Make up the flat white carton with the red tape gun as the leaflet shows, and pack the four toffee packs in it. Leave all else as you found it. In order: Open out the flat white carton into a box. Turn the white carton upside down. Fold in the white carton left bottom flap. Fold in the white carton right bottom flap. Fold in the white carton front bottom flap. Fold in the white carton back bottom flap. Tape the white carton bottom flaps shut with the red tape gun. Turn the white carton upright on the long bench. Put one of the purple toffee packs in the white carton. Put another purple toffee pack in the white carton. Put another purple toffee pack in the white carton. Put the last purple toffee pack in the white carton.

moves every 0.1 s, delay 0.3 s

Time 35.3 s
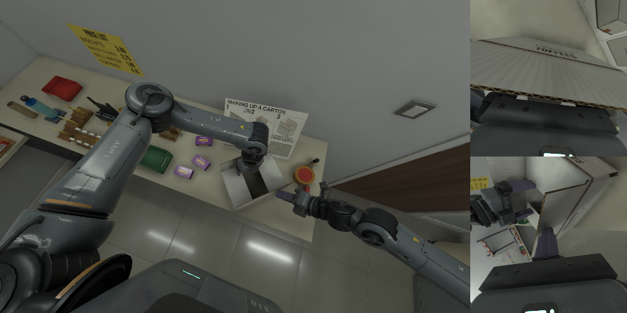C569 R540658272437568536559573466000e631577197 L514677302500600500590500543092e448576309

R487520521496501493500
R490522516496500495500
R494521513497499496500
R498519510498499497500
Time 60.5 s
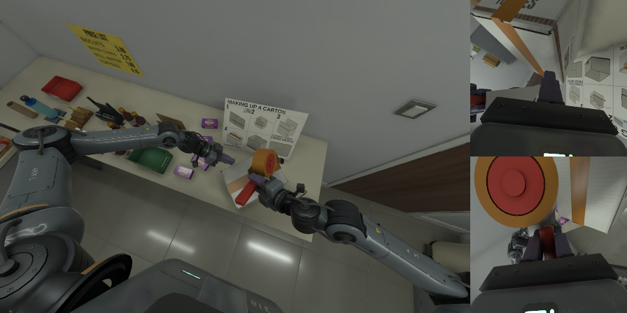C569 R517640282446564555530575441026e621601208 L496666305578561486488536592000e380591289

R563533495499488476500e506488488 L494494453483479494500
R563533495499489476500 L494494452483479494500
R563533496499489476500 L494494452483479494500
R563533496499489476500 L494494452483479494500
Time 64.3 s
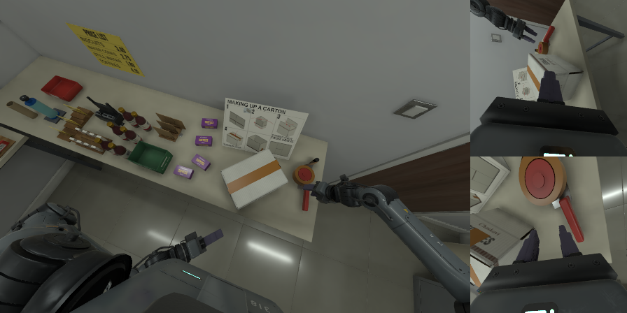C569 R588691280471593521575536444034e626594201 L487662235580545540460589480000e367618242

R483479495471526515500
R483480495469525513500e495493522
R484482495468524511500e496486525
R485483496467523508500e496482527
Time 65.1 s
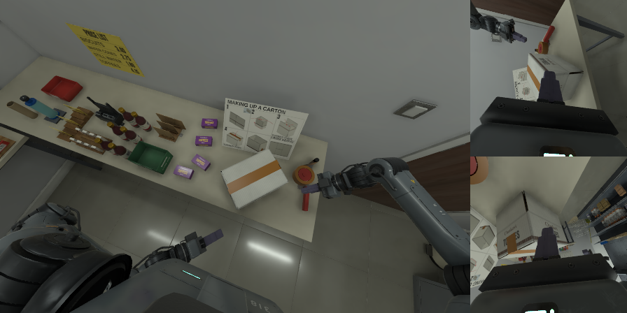C569 R572672275433573486498479402000e622589218 L487662235580545540460589480000e367619242

R486488496462517498500e485487528
R486488496462516497500e484489525
R487490496464515497500e485491522
R493494497478509498500e491495513
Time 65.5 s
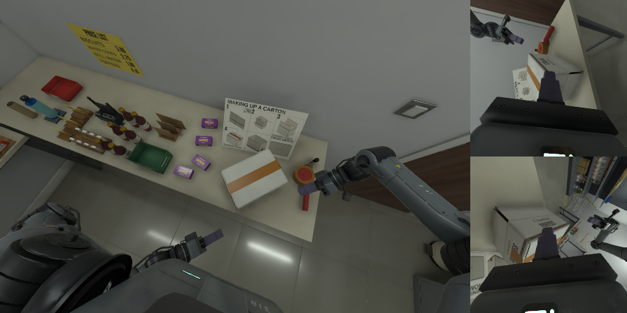C569 R566666273425559470473431433000e617583230 L487662235580545540460589480000e367619242

R498498499e497499504
R500500499499500500500e500500501
hold
hold
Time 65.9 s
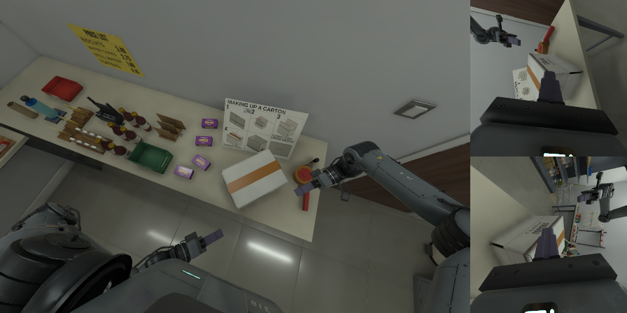C569 R561662272420545461460411479000e612580239 L487663235580545540460589480000e367619242

B501500500
B508503500
B521509500
B534514500
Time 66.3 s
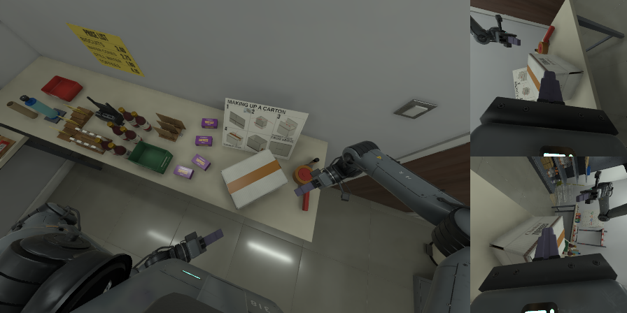C569 R561662272420545460460411480000e612579239 L487662235580545540460589480000e367619242

B545518501
B551520501
B551521501
B547519500
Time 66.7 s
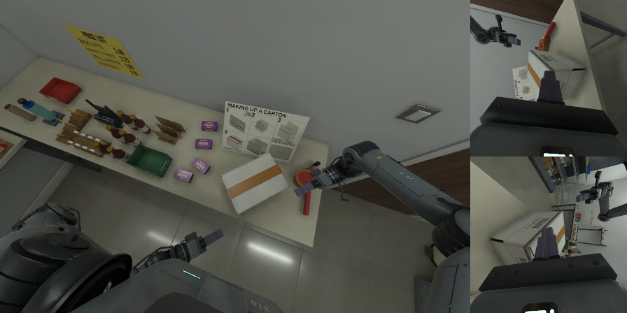C569 R561662272420545460460411480000e612579239 L487662234580545540460589480000e367619242

B538515500
B525510500
B510504501
hold
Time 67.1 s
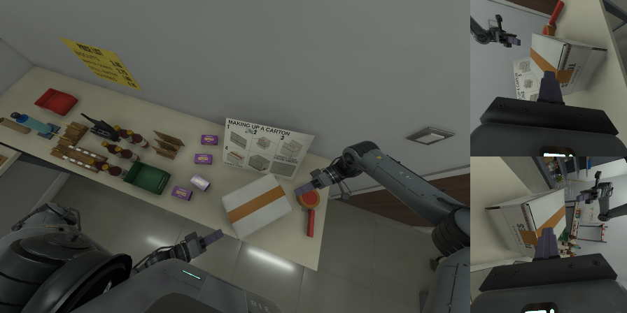C569 R561662272420545460460411479000e612579239 L487662235580545540460589480000e367619242

hold
hold
hold
hold
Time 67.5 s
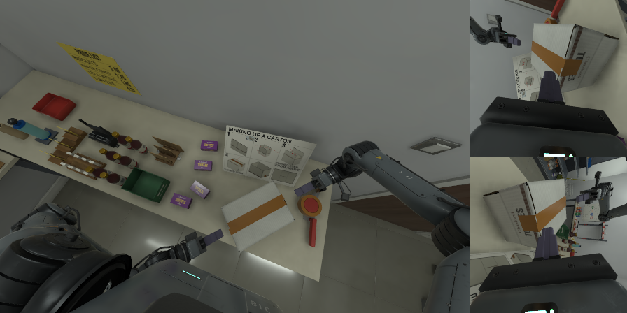C569 R561662272420545460460411479000e612579240 L487662235580545540460589480000e367618242

hold
R497521500 L500520500
R495541500500499500500 L501540500500499500500
R492547498 L502546501
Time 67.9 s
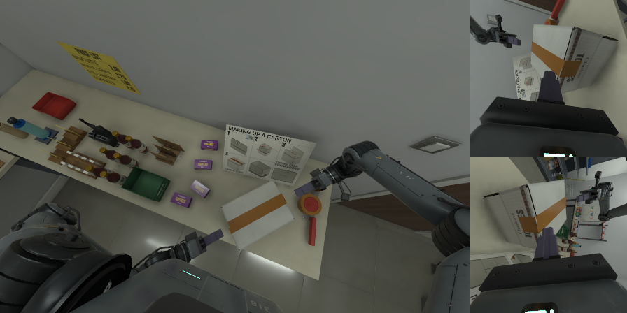C569 R561662272420545460460411479000e612579239 L487662235580545540460589480000e367619242

R492543498500499499500 L504542502499499501500
R492537496 L507536503e515515500
R490530496 L508529504e515514501
R491521496 L509520504500500500500e512510501
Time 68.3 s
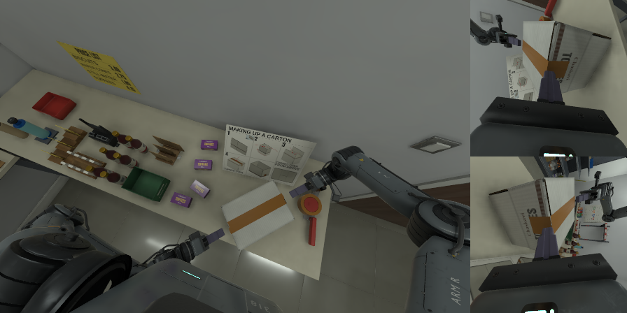C569 R559676272420545459461411479000e605588244 L487676235580545541460589480000e371622241

R491512495 L509512505
R492504495500501501500 L507504506500501499500
R494498494499503502500 L504498507501503498500
R493493491498507504500 L500492512502507496500
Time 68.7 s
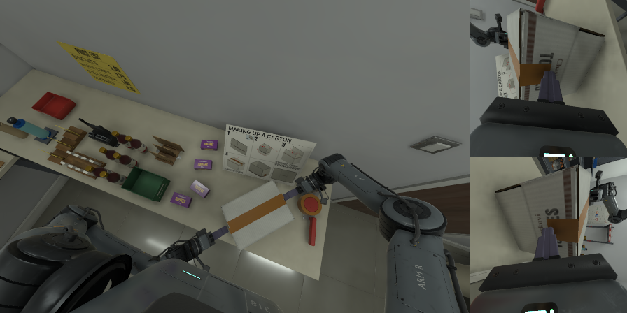C569 R555689270421545459460411479000e598597246 L491689236579545541460589479000e377628241

R492489488497511507500 L497488518503511493500
R491487484497515511500 L495486525504515489500
R489488481497518514500 L493485529504518486500
R487489479497520516500 L494486531503520485500
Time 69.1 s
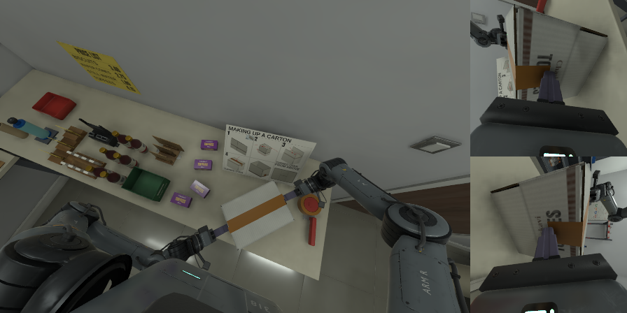C569 R553689267417543463461410482000e602598241 L491689239583543537461590482000e376626245

R485490479498520516500 L495488531502521484500
R483491480499520516500 L498489531501521483500
R484492482499519516500 L499490528501519484500
R487495488499512510500 L502492517501512490500
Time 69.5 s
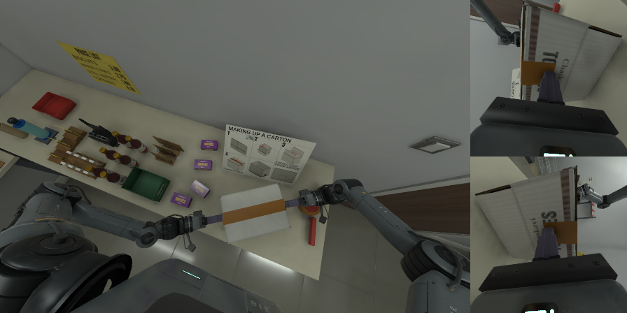C569 R552684261404525486475403495000e615605218 L485685249595526515475597495000e369613258

R492497495500504504500
R494498500
R494499501500499501500 L507498499500500499500
L506498499
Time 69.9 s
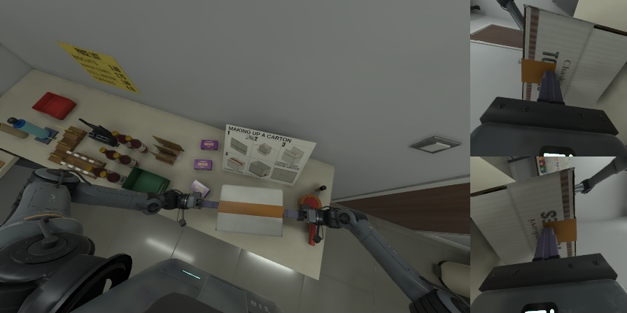C569 R548682253401507511493400501000e618612194 L482682260599506490494600501000e370609266

hold
R493498499501500501500 L506497500501500499500
R489498494509505501500 L505496507508506495500
R484497489518511500500 L503495515516513492500
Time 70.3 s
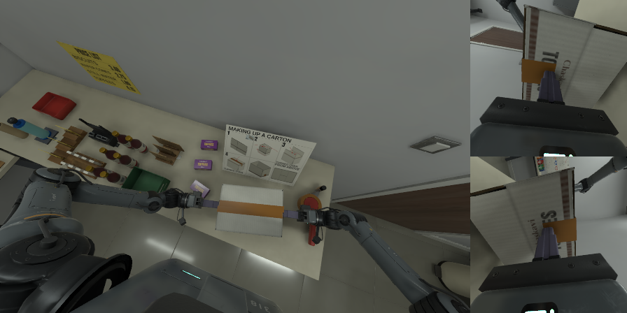C569 R548681253401506512494400501000e617612194 L482682261599506489494600501000e371609266

R483496488523512499500 L504494516521514491500e516498523
R485495492525509497500e500497473 L505495513524511490500e516498521
R488496495527506494500 L506496508526507490500
R490497497528504492500 L506497504527504490500
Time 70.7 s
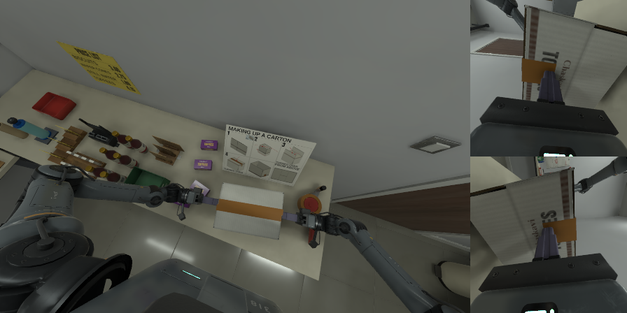C569 R546681251402504521494401488000e618613185 L481681264598503480500599513000e373609269

R491499498528502491500 L506498500528502490500
R492500500528500491500 L506499499528501489500
R494500501528499490500 L506499498528501489500
R494500501528499490500 L506500497527500489500
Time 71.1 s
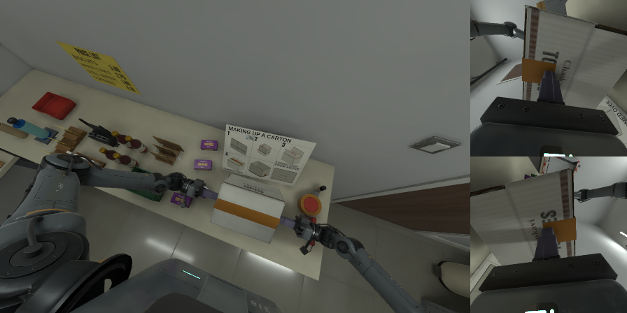C569 R544680248406501533483414452000e618611176 L480680269595501468516586548000e377607276

R494500501528499490500 L506500497527500489500e508502506
R493501501527499490500 L506500497528500489500e509501507
R494501502527500490500 L506500498528500489500e508502506
R494500502528500490500 L506500497527500489500
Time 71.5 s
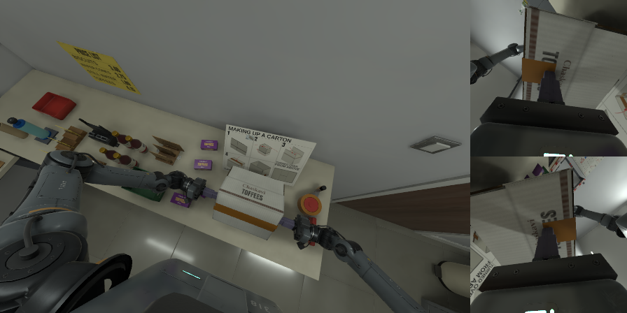C569 R544681247406500534472445422000e619611177 L481681270594501467527556578000e379607278

R494501501528499490500 L506500496527500489500
R494501502528499490500 L506500497528500489500
R494501502528499489500 L506500498528500489500
R493501501528500489500 L506501497527501489500
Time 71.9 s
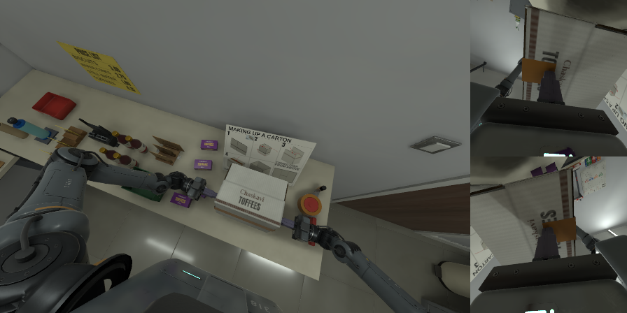C569 R543682247406500534466485407000e619610179 L481682270594501467533515593000e381607281

R494502501528500490500 L506501496527501489500
R494502502528499490500 L506501496528500489500
R494502503528499490500 L505501497528500489500
R494502502527500490500 L506502497527500489500
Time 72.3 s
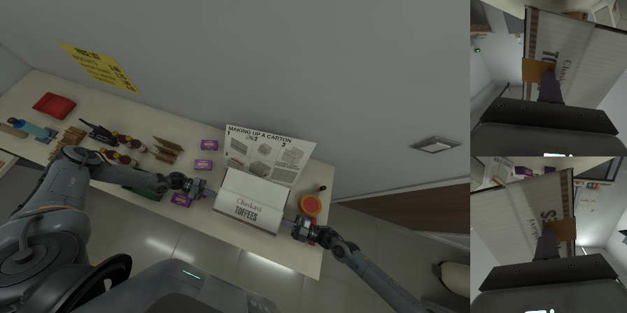C569 R543683247406500534468530410000e620610181 L481683270594501467532470590000e383607282

R494503502527500490500 L506502497527500489500e505505500
R494503502528500489500 L505502496528500489500e503504499
R493504502528500489500 L505503497528501490500e504503501
R494505502527499489500 L505505497528501491500e504503501
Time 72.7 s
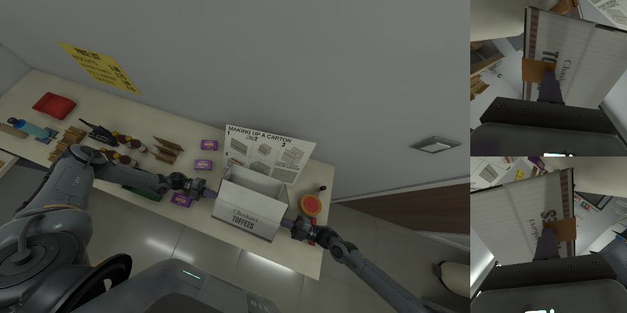C569 R544684247406500533476568431000e620610183 L481684270594501467525432569000e386608283

R494507502525499487500 L506507497528501493500e503500502
R495511502523499485500 L505511497527501497500e502498503
R495519502516498481500 L505518497524502504500e501494505
R495527502509498477500 L504527497521503511500e500492506
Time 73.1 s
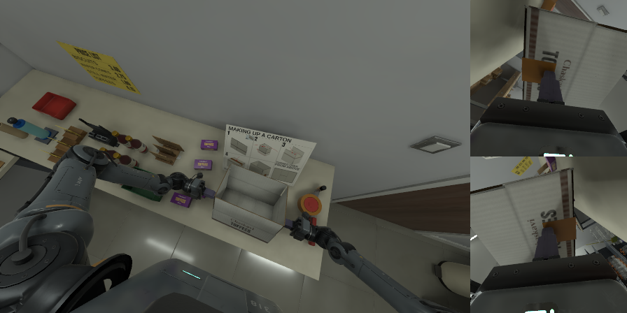C569 R543687247406502533489593464000e620610186 L481686270594502466514407534000e386609283

R496531502503498478500e503494515 L504532498517502515500e501495504
R496533501499498481500 L504533497512501515500e503500502
R495529501497499486500 L504528497507501512500e506505501
R495521501498499492500 L503521497503501507500
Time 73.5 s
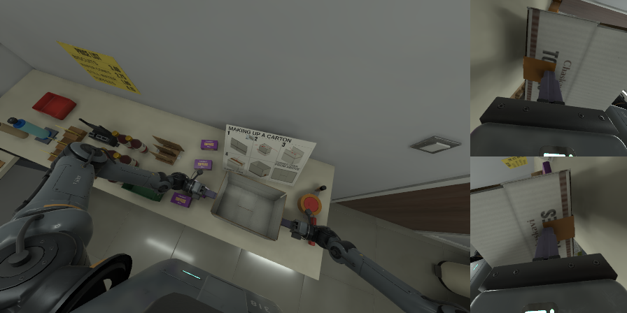C569 R544695247408520533517598488000e621607189 L480695270592520467521402499000e386607285

R500510500499499497500 L500510499501501503500
R506500498499500499500 L494500501501500502500
R513494495499500498500 L487493504501500502500
R517491493499500497500 L482491505501500503500e482486496
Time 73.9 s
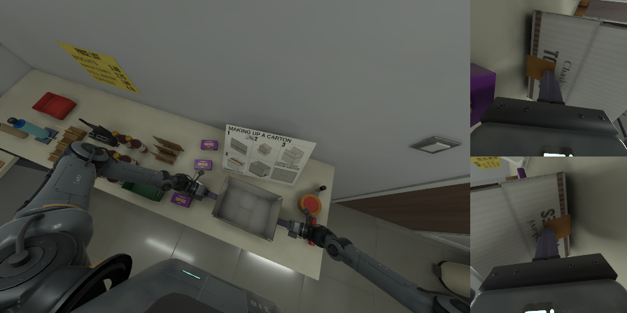C569 R544708247414540531538592487000e620608194 L480708270587540470538408487000e387608285

R513493496 L488493504e486491495
R505497499500500499500 Le495497497
R500500500
hold
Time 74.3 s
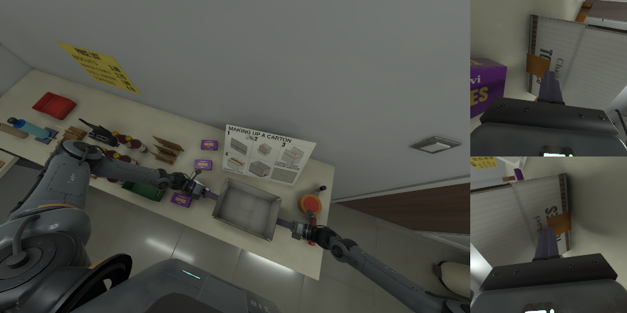C569 R549706245415543530541590485000e623604192 L475706271585543470541410486000e383604284

hold
hold
R510488496500500500540 L489491506498489509540
R519477492500500500540 L478482511497478518540
R520475490499500499540 L471483509496474521540
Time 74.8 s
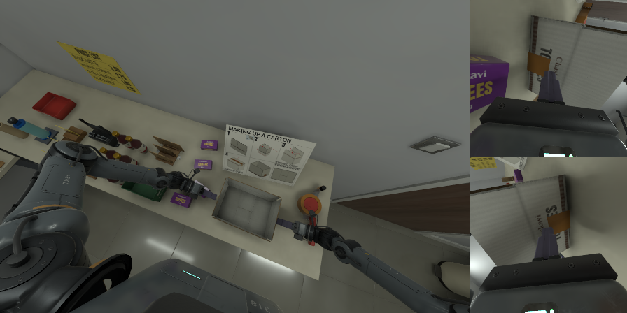C569 R550706245415544530541590485000e623603191 L474706272585544470541410486000e382603284

R516477490499500498540 L470488506496474521540
R514479491499500496540 L467494503497474521540
R512482490498500495528 L464500500496474521540
R510484489498500495500 L461504496496474521534
